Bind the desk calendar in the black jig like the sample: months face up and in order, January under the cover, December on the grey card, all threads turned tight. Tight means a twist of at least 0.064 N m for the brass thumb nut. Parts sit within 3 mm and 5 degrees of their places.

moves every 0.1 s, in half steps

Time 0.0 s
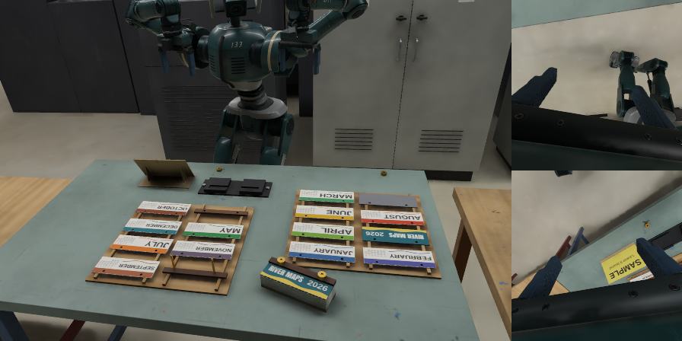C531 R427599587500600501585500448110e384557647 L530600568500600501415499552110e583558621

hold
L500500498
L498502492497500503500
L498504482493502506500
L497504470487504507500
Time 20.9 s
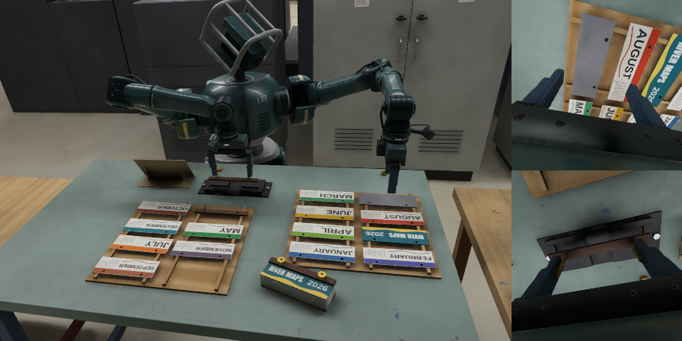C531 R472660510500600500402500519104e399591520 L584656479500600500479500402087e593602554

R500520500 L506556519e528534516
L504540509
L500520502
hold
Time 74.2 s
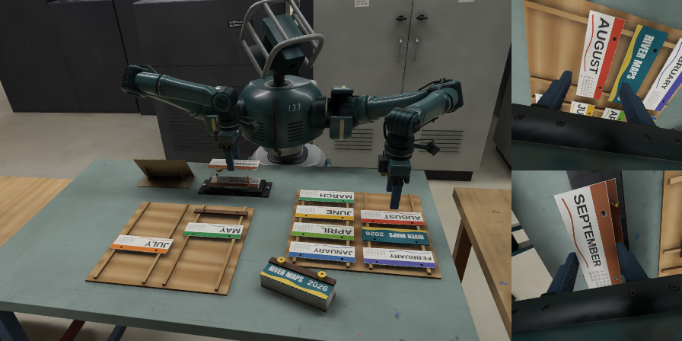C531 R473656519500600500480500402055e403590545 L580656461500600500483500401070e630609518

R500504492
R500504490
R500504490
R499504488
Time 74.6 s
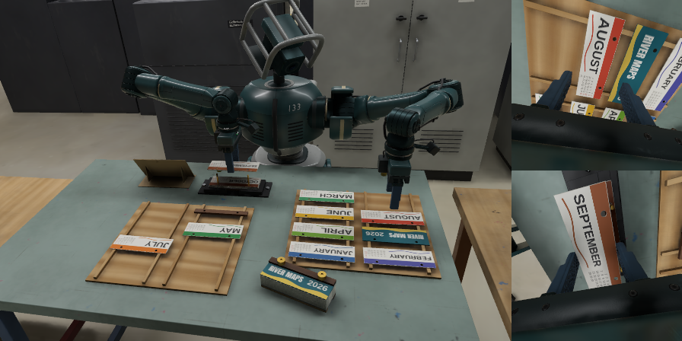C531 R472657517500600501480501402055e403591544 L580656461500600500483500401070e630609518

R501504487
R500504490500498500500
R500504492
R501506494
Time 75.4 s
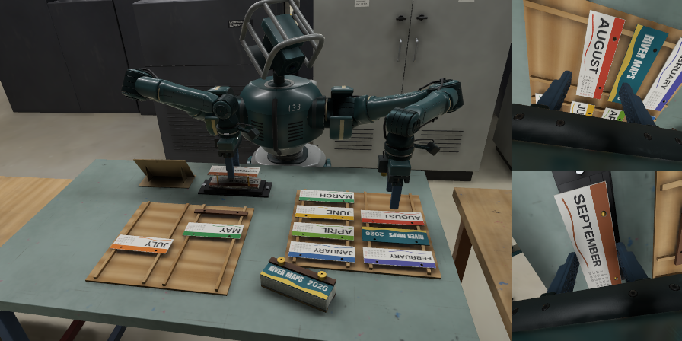C531 R472660514500600500481500402055e403592541 L580656461500600500483500401070e630609518

R500512500
R500512500
R500510500
R500510500
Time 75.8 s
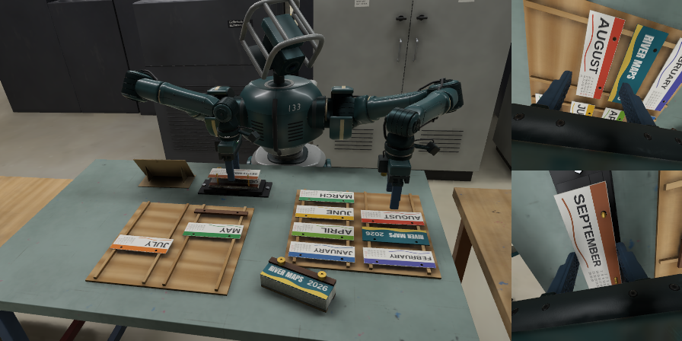C531 R472662514500600500481500402055e403593541 L580656461500600500483500401070e630609518

R500510500
R500510500
R500510500
R500512500
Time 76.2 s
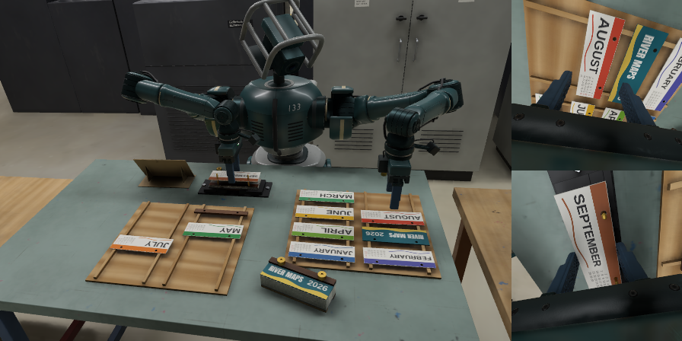C531 R472664514500600500481500402055e403594540 L580656461500600500483500401070e630609518

R500512500
R500510500
R500510500
R500510500
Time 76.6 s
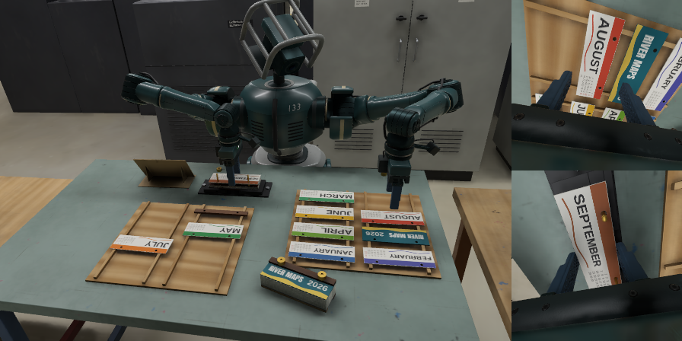C531 R472667514500600500481501402055e403595539 L580656461500600500483500401070e630609518

R500510500
R500510502
R500512502
R500512500e503498497
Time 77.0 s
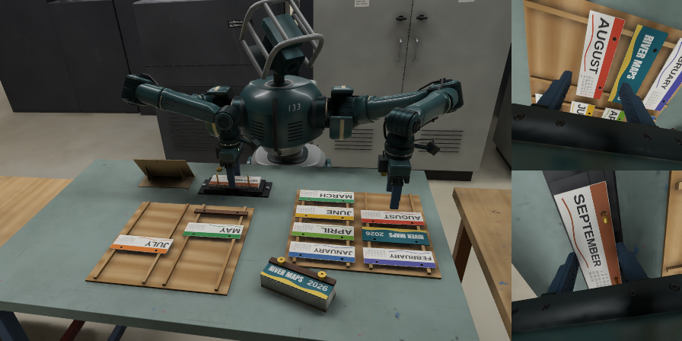C531 R472668514500600500481500402055e403596538 L580656461500600500483500401070e630609518

R500500500
hold
hold
hold
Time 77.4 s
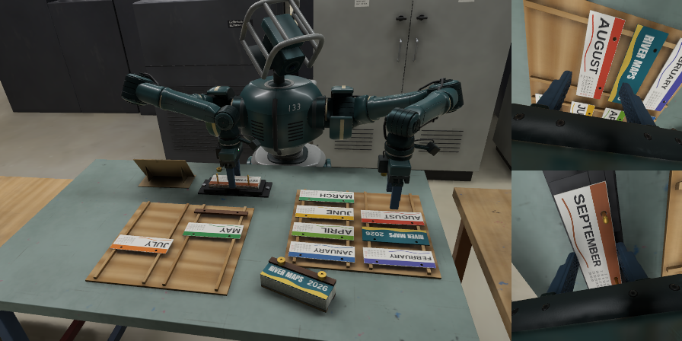C531 R472668515500600500481500402055e404595539 L580656461500600500483500401070e630609518

hold
hold
R500500500500500500515 L502512502
L504526501
L505540503
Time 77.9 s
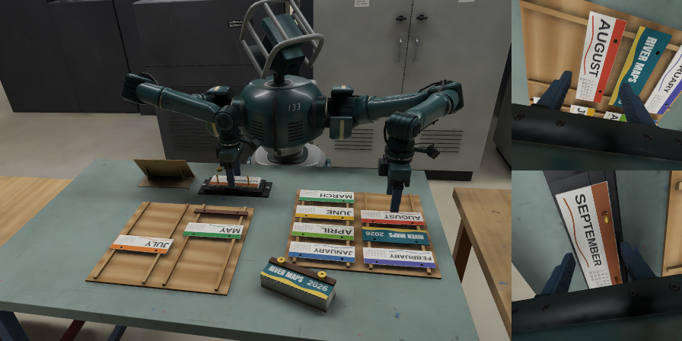C531 R472668515500600500481500402070e404595539 L581660461500600500483500401070e631610518

R500498500 L505546505
R500484500 L507546503
R500468500 L507544503e508526500
R500448500 L502536502e506524499
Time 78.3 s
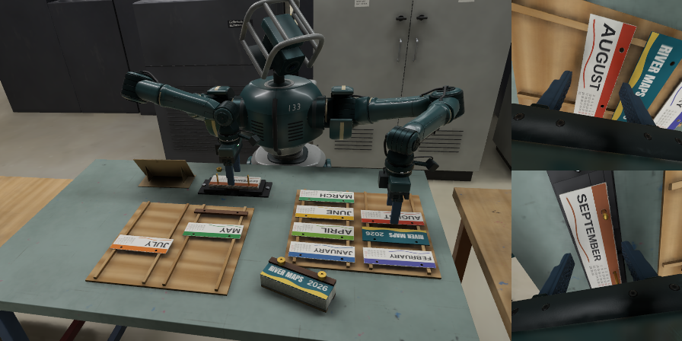C531 R472664515500600500481500402070e404594540 L582670462500600500483500402070e633615518

R495434495 L502528502500500500479
R472448467 L500514500
R447476440
R434496427
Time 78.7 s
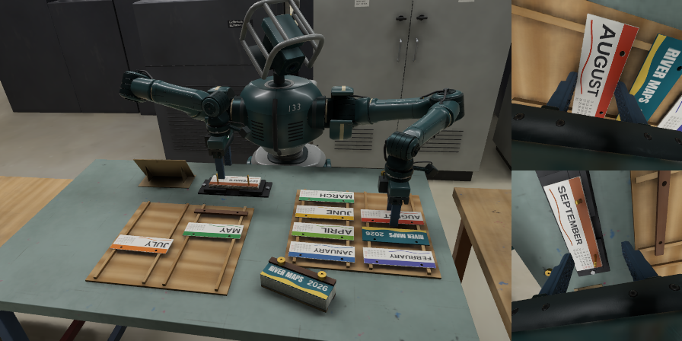C531 R465654506501600501481501402070e401594543 L582672462500600500483500402055e633617518

R431500423
R429500422
R429500422e493514497 L500498500500500500493
R431502423498502502500 L498482500500500500504
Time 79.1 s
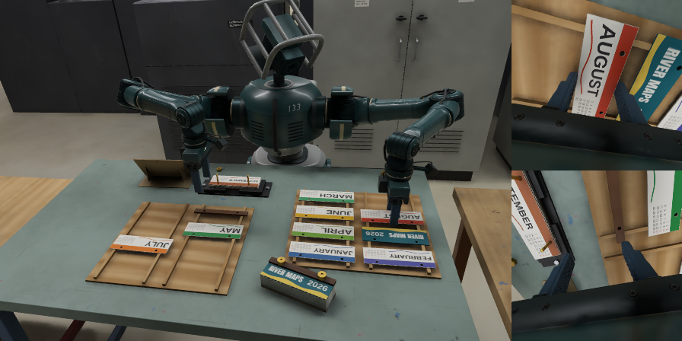C531 R450654489501600501481501402070e397600543 L582672462500600500482500402055e633617518

R431500422 L493462504
R431500423498500500500 L480442511
R431500422 L463428519
R431500422 L440436532
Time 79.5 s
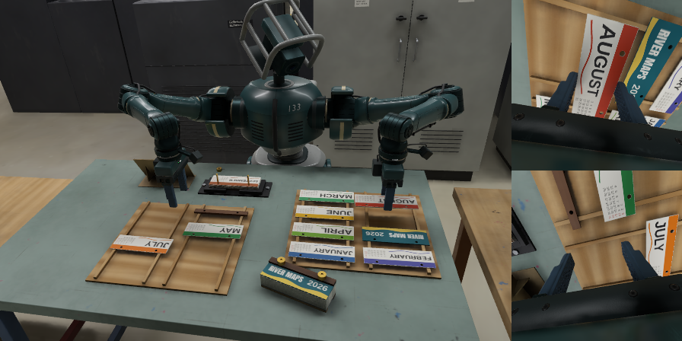C531 R435654472501600501480501402070e398603539 L576659465500600500483500402055e631613518

R431502422e521506466 L422456543e471456482
R433506421 L412478547
R433512423 L406490548
R441526429 L406498548
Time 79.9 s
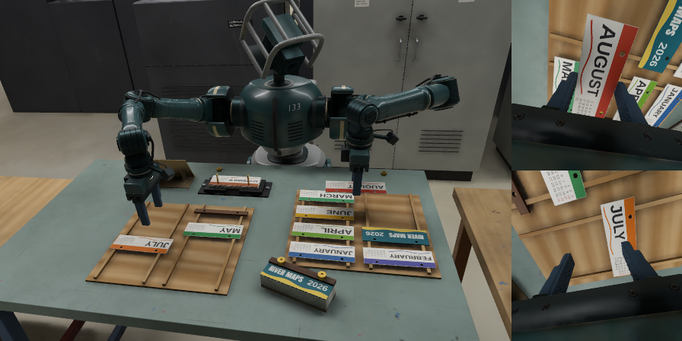C531 R420656456501600501480501402070e404606530 L557654475501600500483500402055e624604513

R447538438 L405500551e448460471
R463544457 L405500551e440456471
R482538475 L405500551e434460470
R495522489 L407500550500502502500e428464471
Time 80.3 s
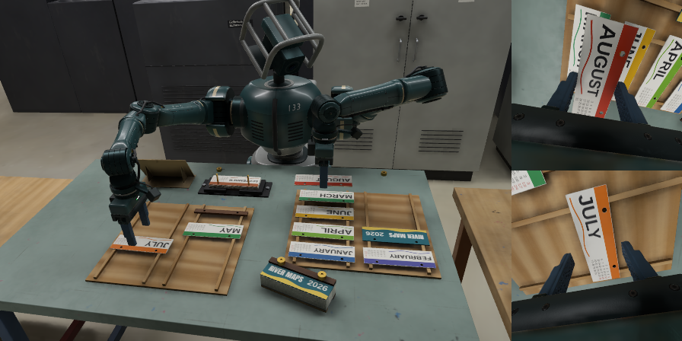C531 R413664448500600501480501402070e408612523 L537654486501600500483500402055e612595506

R499508496 L404500549e422464473
L404498549e415464477
L404498549e412468481
L406500548e409472486
